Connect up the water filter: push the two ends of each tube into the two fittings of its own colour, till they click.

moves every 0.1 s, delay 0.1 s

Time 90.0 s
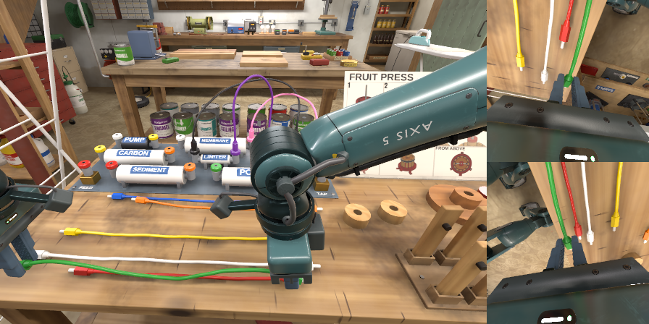C533 R520583304507600504511495599016e585502293 L415582307494600504500504400016e368537250 E502533

R498479531513519523500 L527478523510483475500
R499481535515521522500 L529480526511481475500
R499484535515521520500 L531482526512480475500
R498486535515521520500 L533486526512480476500
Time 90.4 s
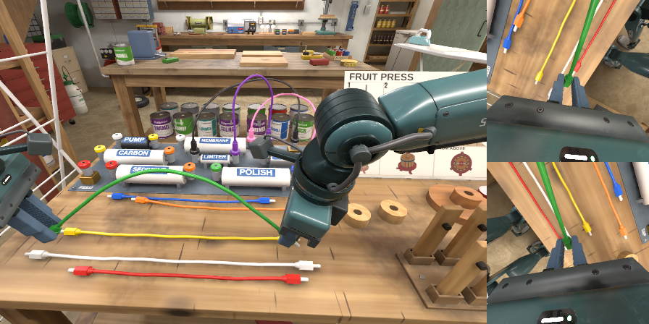C533 R519575317480594526542484589016e600503285 L427573317527594522529514405016e367539247 E502533

R497489536515522521500 L537490526511480476500
R496493535515522521500e510506496 L539493526511480476500
R496495535514521521500 L541496526512481477500
R495495535514521520500 L541497527512481478500
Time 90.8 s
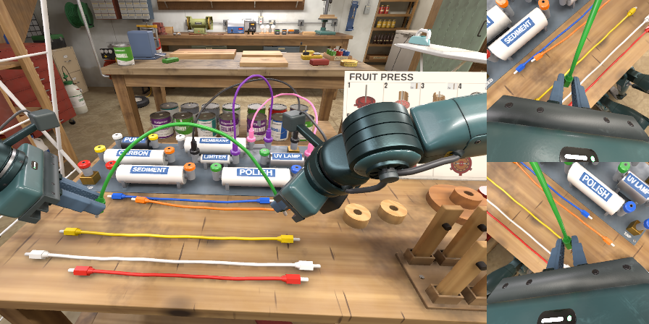C533 R518571332466577553572485568016e605507283 L443569328547575546559512420016e367539247 E502533

R496496538513520519500 L542497528510484481500e505486522
R496497541512517516500 L542498529508488485500
R496498546509513513500e493522517 L543500530506492490500
R496500551507509509500e488516517 L544502532504495493500
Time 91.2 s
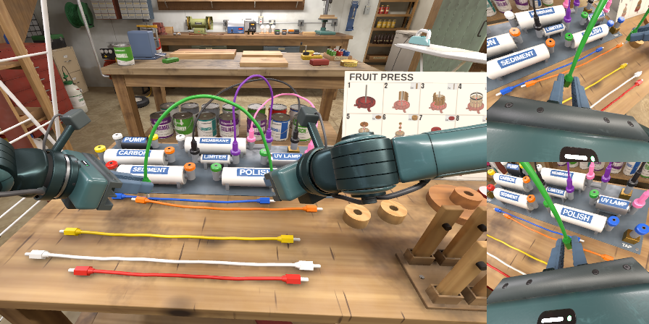C533 R516570349466559573589494546016e604516290 L461568340553557562574504433016e371532261 E502533

R496501554505506506500e485513517 L545502533503496495500
R496501554504504504500e482513517 L544502533503496496500
R496500548503504504500e482511515 L539502529502497497500
R497500538502503503500e486509511 L530502523502498497500
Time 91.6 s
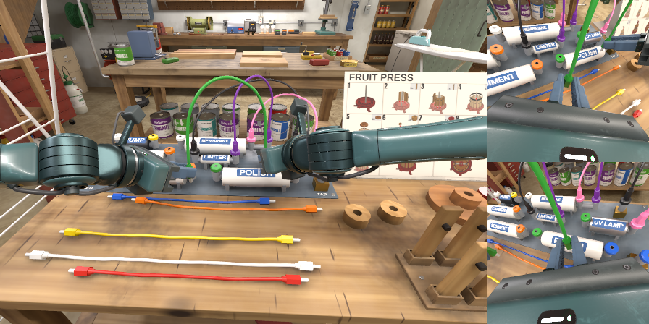C533 R514570371467552579592499539016e597521296 L479569352554552566578500437016e383527282 E502533

R498500524502502502500e491506507 L519501515
R499499511 L509501507501499499500
R499499503
hold
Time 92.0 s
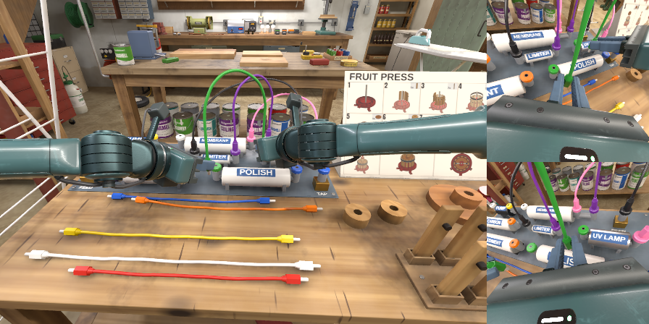C533 R514570377468550580593500537016e595523298 L484569356554550568579499438016e387528287 E502533

R500500500 L500500500
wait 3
R501501505 L501500504
R502501511 L501501510
R504502521 L503502520
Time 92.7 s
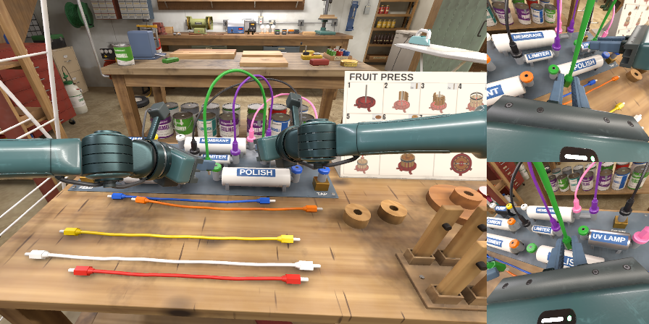C533 R514570379468550580593500537016e594523299 L484569357554550568578500438016e388528288 E502533

R505503529501500500500 L503503527
R506504532e488503507 L504503530
R506505530e487502507 L503504528
R504504522e490502505 L502504521
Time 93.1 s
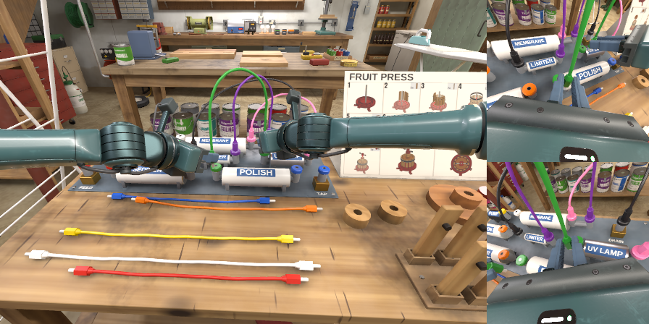C533 R516572390468550581593499537016e590525301 L486570368554550568578499438016e394527293 E502533

R503505514 L501505513
R501503507 L501503506
hold
hold
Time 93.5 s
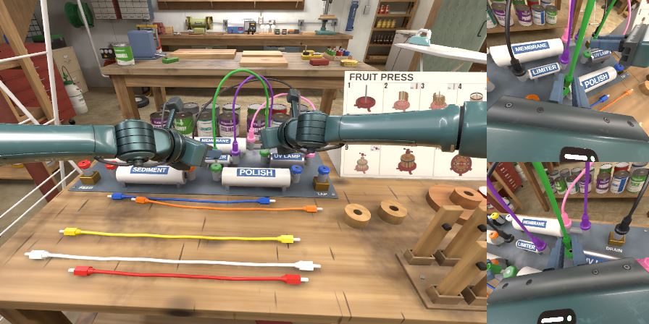C533 R517574396468550581593499537016e588526302 L486572373554550568578499438016e396528295 E502533

hold
hold
R501503498 L498503500
R501505497 L497506499
R500507499499500500500 L498508500
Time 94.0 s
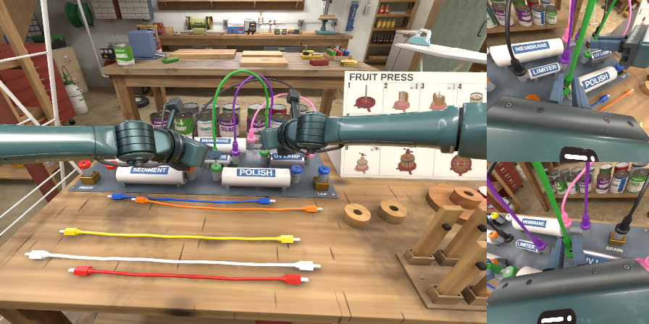C533 R517575395468549581593499537016e588527302 L486573373554550568578499438016e395529295 E502533

R499507501 L500507501499500501500
R500507501 L501507501
R500507500 L501506501
R500506501499500500500
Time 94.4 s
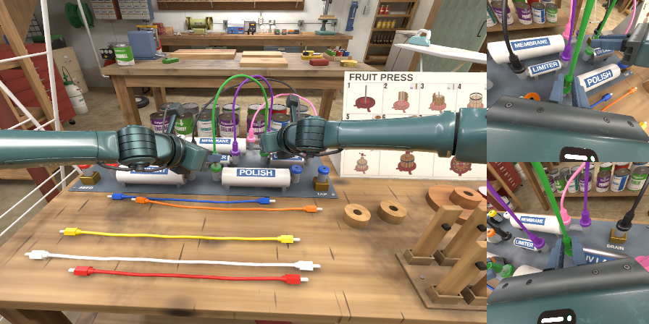C533 R517576395468550581593499537016e588528303 L486575374553551568579500438016e395530296 E502533

hold
hold
R500511500498500499500
R501514500
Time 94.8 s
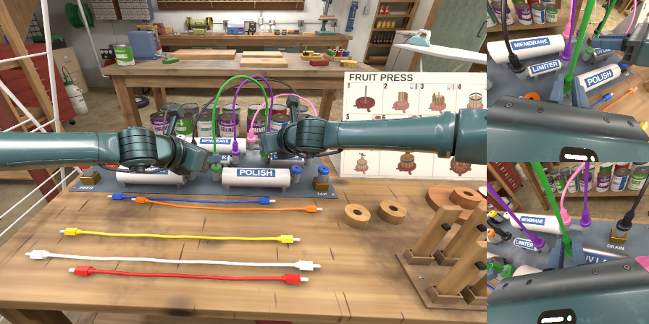C533 R517576396468550580593500537016e588528303 L486575374554550568578500438016e395530296 E502533

R501514500
R501514500497500499500
hold
hold
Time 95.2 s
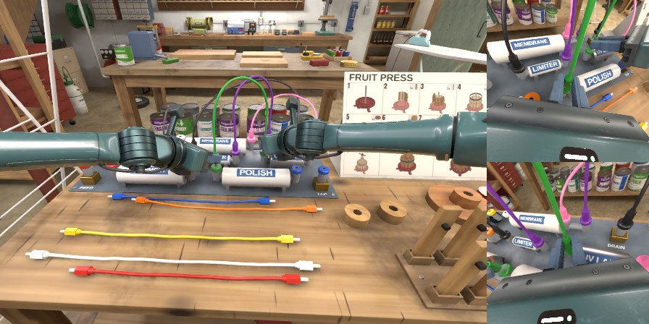C533 R517578396468550580593500537016e588529303 L486575374554550568578500438016e396530296 E502533

R501511500 L500509500498500501500
R501514500 L499515500497500501500
R502521501496501498500 L499522500496499502500e503502503
R502529501494501498500e492504504 L498525500495499503500
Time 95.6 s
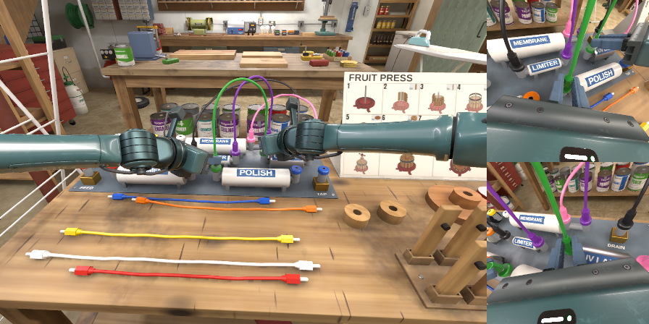C533 R517578396468550581593500537016e588529304 L486577375554551568579500438016e396531297 E502533

R503535501493501498500e492505504 L498531500494499503500
R503540501492501497500 L497534500493500503500
R503540500 L497531500
R503534500493501497500 L498528500
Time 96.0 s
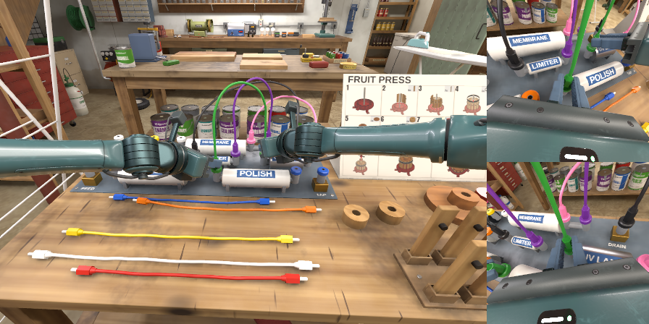C532 R517580397468550580593500537016e587530306 L486579375554550568578500438016e396533299 E502533

R502517500496500499500 L499514500496499502500
R501499500500500500500 L501500500500500500500
R500495500501500499500 L501496500
hold
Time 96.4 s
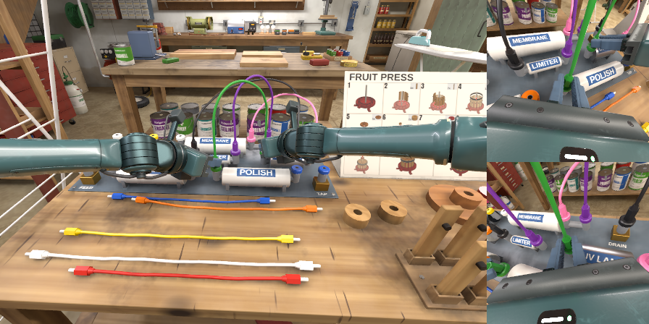C533 R517579395468550580593500537016e589530303 L486578373554551568578500438016e395532296 E502533

R500496500 L501497500
R501497500500500500500 L501498500
R501498500 L501499500
hold
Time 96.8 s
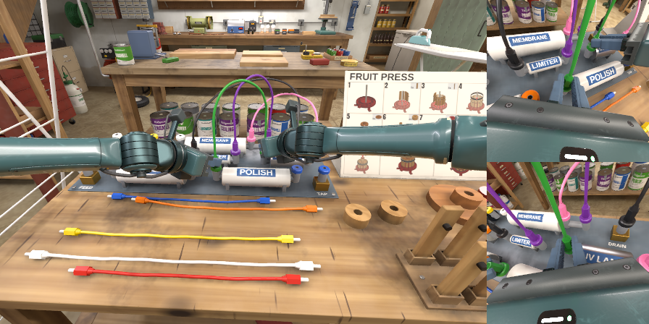C533 R517580395468550580593499538016e588530303 L486578373553551567578500438016e395532296 E502533

hold
R500499500500501500510 L501499500500500499510
R500500500500501500508e499499500 L500499500500500499508
R501500497500500500500e501497499 L498500498500500500500
R502501493e504495497 L494499495500500501500
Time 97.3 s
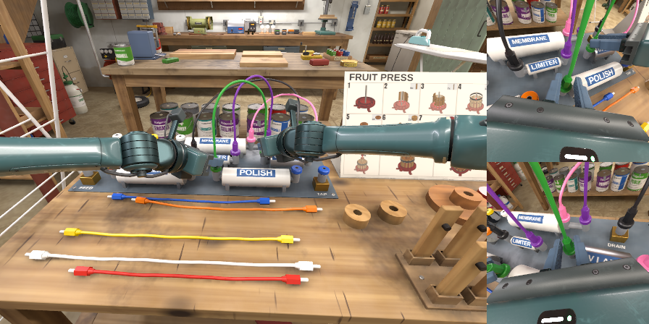C533 R517579395468550581593499537024e588529303 L486578374554551567578499438024e395532296 E502533

R505496485497497496500e507485494 L486492490499502503500e492482489
R508493478494495492500 L477486486497504506500
R509491474492492488500e507472489 L471486487495506511500
R508494474490490485500e503473489 L469492489494507515500e496467482
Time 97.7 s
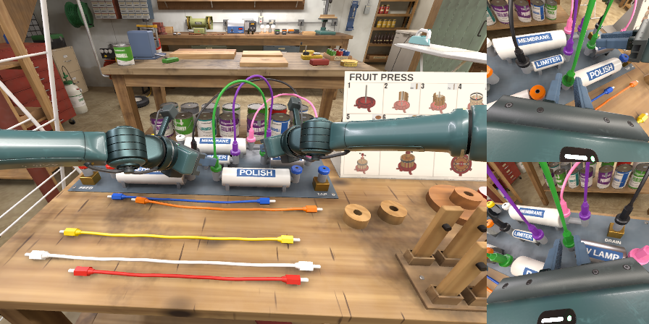C533 R520577389468556576591495542024e591521300 L479574369553556564576503435024e392521290 E502533

R508495474488488482500e498474491 L468496492493509518500e495483487
R507495471486486479500 L466504492490512521500
R507496469484485477500 L464509493488515525500
R504499471483484476500 L465512493487516527500
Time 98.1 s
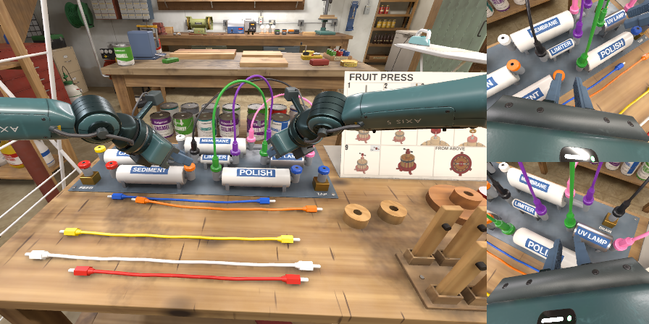C533 R523574377474577559578481559024e590511296 L465574366542575550564515424024e390516286 E502533

R500504475482483476500 L465512494487516528500
R495509480482483475500 L463512495488516528500
R491513485483484476500 L463512495488515527500e514498512
R489514487484484476500 L462512495488515527500e515500513
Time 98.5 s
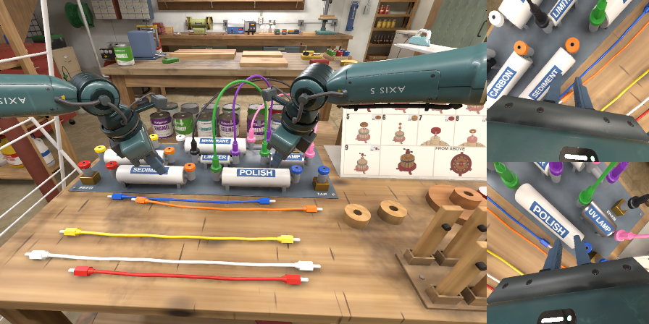C533 R523576367494594533553475581024e578510300 L449579364516594529537521410024e395515290 E502533

R490515488484484476500 L463511495488515528500e517499513
R491515489484484476500 L464510495489515528500e516503514
R491514489484484476500 L467510496489514527500e515505514
R491514489484484476500 L468511496488514527500e515509515
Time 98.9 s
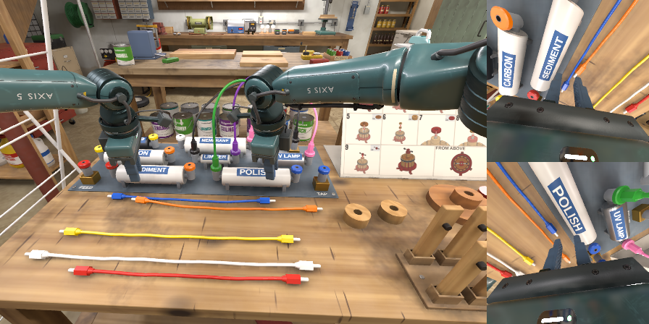C533 R518582362522597511525483595024e556516305 L434583363482597513509515402024e402515296 E502533

R493513492486486478500 L473509497490513525500e514508513
R495511494488489482500 L480506498492511520500
R497506496492493489500 L487504499495507513500
R499502498497496495500 L494502499497503507500
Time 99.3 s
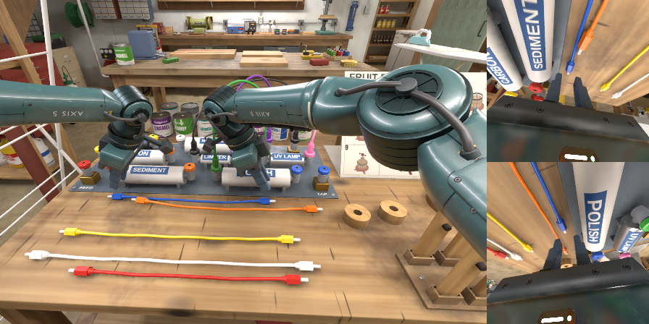C533 R515587359548588499504498600024e539525305 L424586362454588507489502401024e407518300 E502533

R500501500
R500500500500500499500 L500500500500500500500
hold
R500500500500500500500
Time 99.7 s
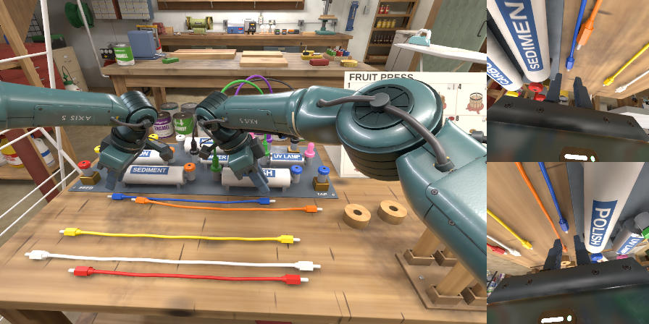C533 R515587358550586499502500600024e538526305 L423587362450586506487500401024e407518300 E502533

hold
hold
R495503500500500500489 L500504500500499500500
R490507499500499500500 L500508499500497500500e499508502
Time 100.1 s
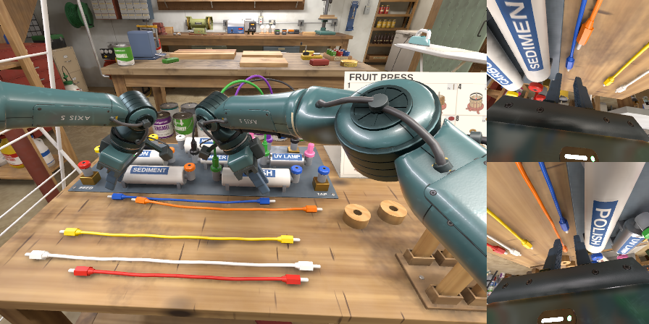C533 R515587358550587499502500600024e537526305 L423587362450587506487500401024e407518300 E502533

R484513499 L500513498500495500500e498515504
R482516499500498500500e485520499 L500514498500495500500e499514504
R486517499 L500514499500496500500
R494516499500500500512 L501511500
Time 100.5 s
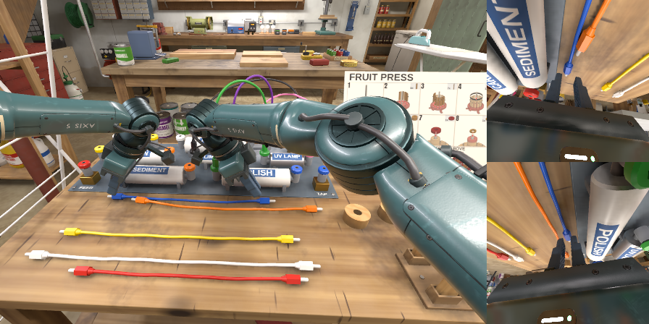C533 R509593358550587500500500600013e532533305 L423592361450587503494500400024e407523302 E502533

R498514500 L500509500
R499511500 L500507500
R500506500 L500505500
L500502500
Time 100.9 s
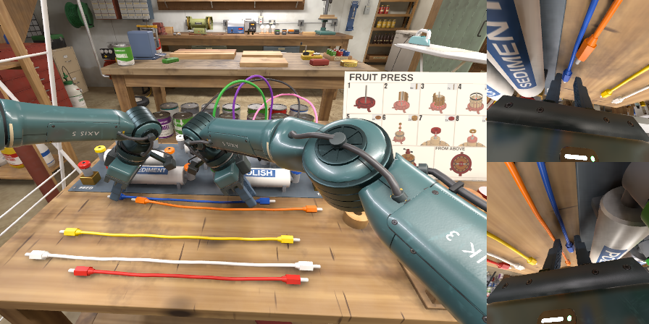C533 R508597358550586499501500600025e531536305 L423596361450587503495500400024e408525303 E502533

L500502500
R502503500 L500502500
R508503500 L500503500
R514504500 L500504500
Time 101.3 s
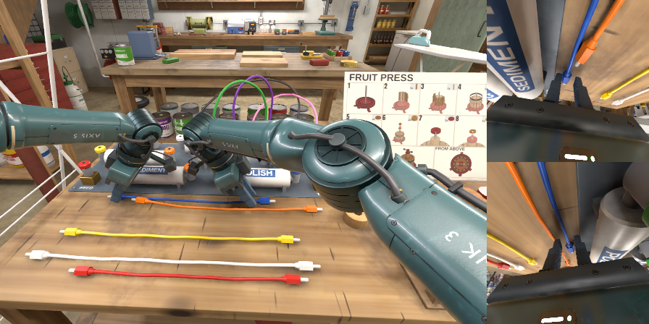C533 R508597358550586499500500600025e532535305 L423596361450587503495500400024e408525303 E502533

R517504501 L500504501
R517505501 L500504501
R512505501
R508505500
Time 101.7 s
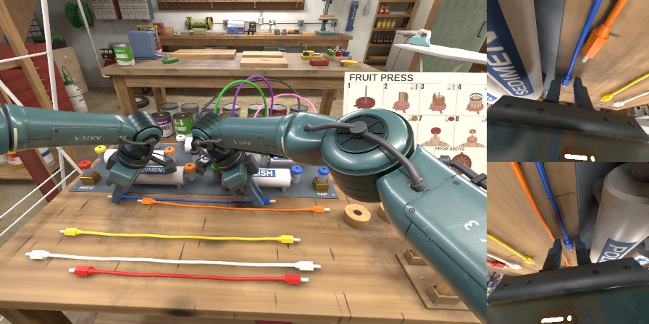C533 R513597358550587499501500600025e538533307 L423598361450587503495500400024e408526303 E502533

hold
hold
hold
R504504501500499500495
R504503501
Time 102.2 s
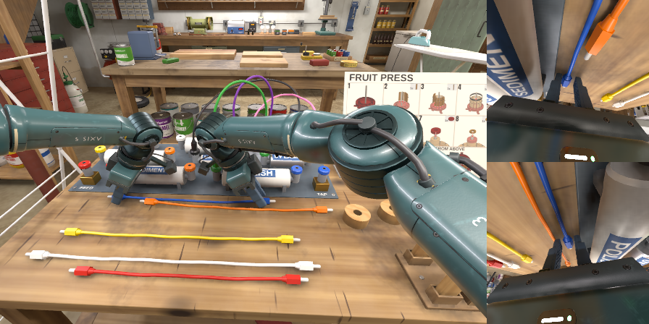C533 R514597358550587499501501600024e538532307 L423598361450587503495500400024e408526303 E502533

hold
R502501500501500499500 L500500500
hold
hold
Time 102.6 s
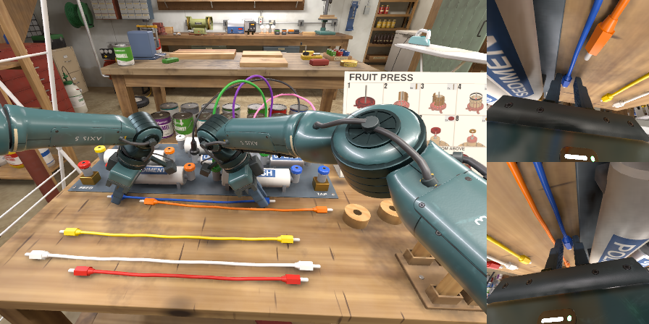C533 R515598358550586500500500600020e539532307 L423598361450587503495500400024e408526303 E502533

hold
hold
hold
R500501500500500500480 L500500500500500500476
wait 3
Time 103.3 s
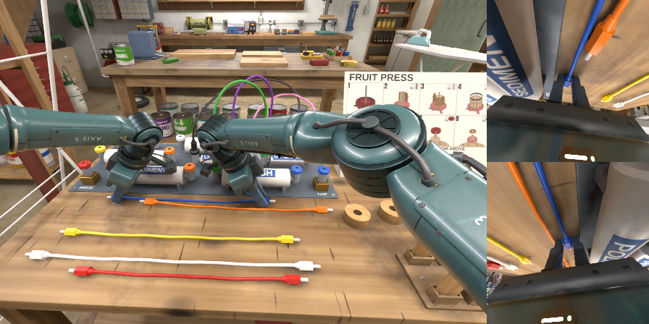C533 R515598358550586500500500600020e539532307 L423598361450587503495500400016e408526303 E502533

hold
hold
R500499501500500502500 L500499500500500499500
R499496501500500504500 L501496500500500497500
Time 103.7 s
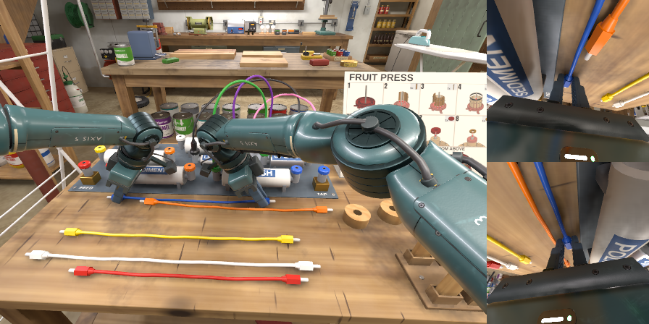C533 R515598358550586500500500600016e539532307 L423598361450587503495500400016e407526303 E502533

R498488501500500509500 L502488500500500491500
R496478500500500518500 L504478500499500482500
R496470499501501524500 L508470500499499474500
R497467500503504527500 L512466500500498470500
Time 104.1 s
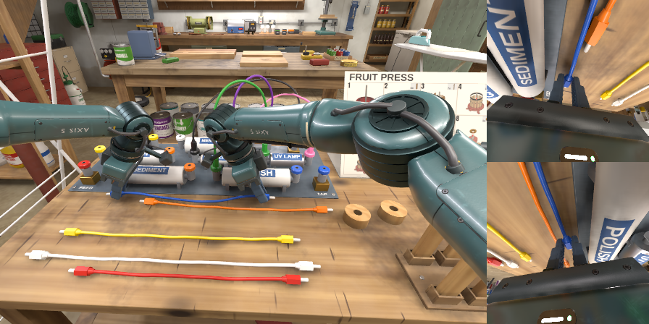C533 R514592358534594500500500600016e552524308 L424592361467594502495500400016e400524298 E502533

R499470500506508525500 L520467499502496469500
R503476500509513521500 L530471499504494470500
R505483500511517516500 L538476500504492471500
R507486500512520515500 L542479500505490470500
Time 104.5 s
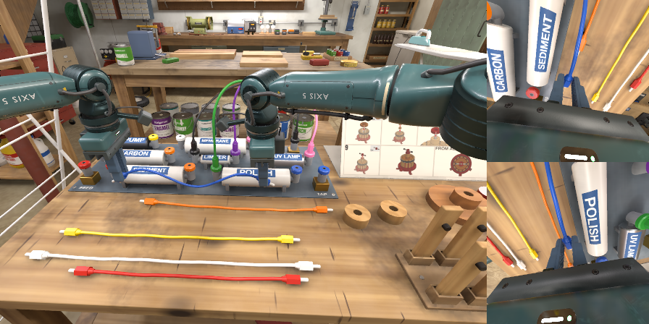C533 R514581358502600509515491598016e572517305 L434578361509600504502504400016e392525292 E502533

R508487500513521514500 L545482499505490470500e485508487
R509487500513521514500e533485483 L548485499505490471500
R510488501513520514500 L552490500505491472500
R510489501513520514500 L554494500505491473500
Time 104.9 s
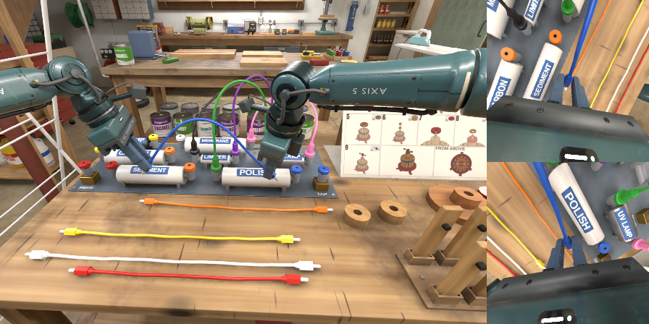C533 R518575358487595529546479586016e586512298 L454571360548586514518506402016e387529288 E502533

R510491501513521514500 L556496499505491474500
R510494500513522514500 L556496499504492477500
R510496500513521513500 L554498499503494482500
R511497500513521513500 L554500498502496489500e514501515
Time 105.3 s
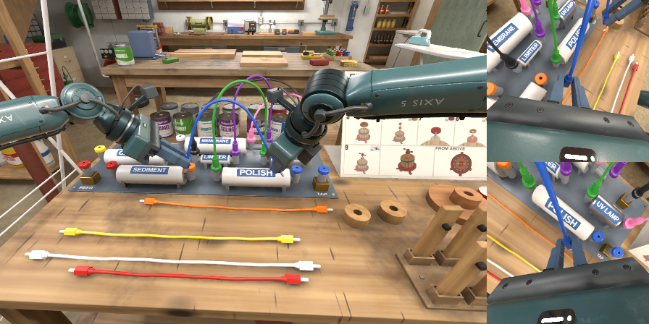C533 R522572358482583552574477563016e595509292 L477569359573564526531503405016e387535289 E502533

R511497501513521514500 L552501498502497494500e520494519
R511497501513521514500 L553500498502498496500e525489521
R513497500513520514500 L552501498501499496500e529489522
R517497500513520514500 L552501499501499497500
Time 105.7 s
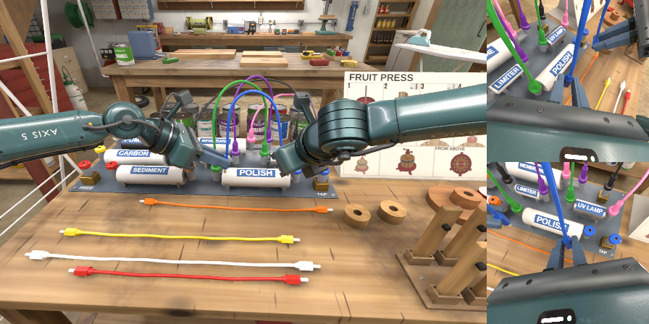C533 R526570358485568572592483535016e600511290 L499569358578556530535501406016e397532298 E502533

R524498499511518512500 L551500499501499497500
R532500499509515510500 L550500498501499497500
R534501498507512508500e523513486 L544500498501499497500
R530502498506509506500e519510487 L535500499501499498500
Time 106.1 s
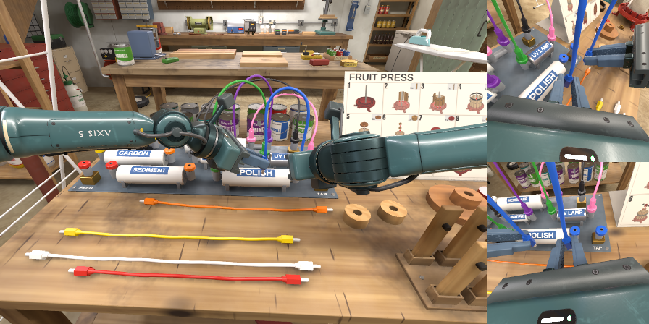C533 R537570358494554584599496510016e609518286 L520569357580552531536500407016e412526305 E502533

R520501499504505503500 L521499500501499498500
L509500500
R502500500500501500500 L502500500
R500500500
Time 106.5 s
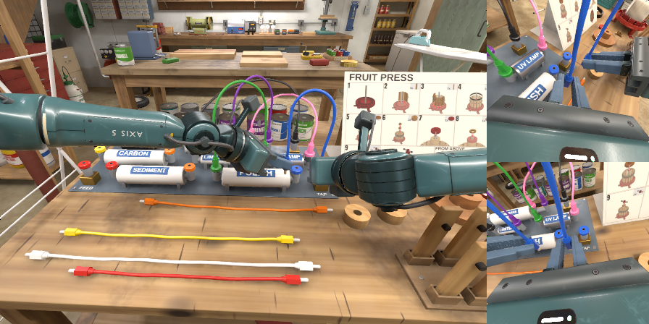C533 R544571357497550587600500504016e612520284 L528569357581550532537500407016e417524307 E502533

hold
hold
R502500504 L503501503
R505501509 L506501508
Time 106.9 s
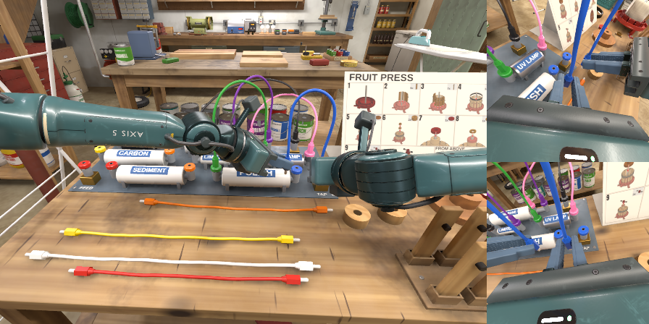C533 R545571358497550587600500503016e612520284 L528569357581550532537500407016e418524307 E502533

R511502518 L512503516
R516503526 L517503523
R518504529e502503499 L519505524
R517504526e500501500 L518505523500500500500
